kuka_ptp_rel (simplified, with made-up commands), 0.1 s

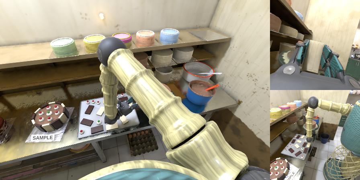R joints 105 -15 10 102 95 115 -1, 646 -233 1030, 18 -93 32, -98 -19 -1, 46. Torso joints 787. Base. Camera 129 -27 1641, 69 -24 -69, -32 -95 0

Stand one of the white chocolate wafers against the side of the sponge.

PTP_REL {A1 -0.50, A2 -0.47, A3 -1.48, A4 -0.42, A5 0.18, A6 -0.15, A7 -0.21}
GRIP(40.2)
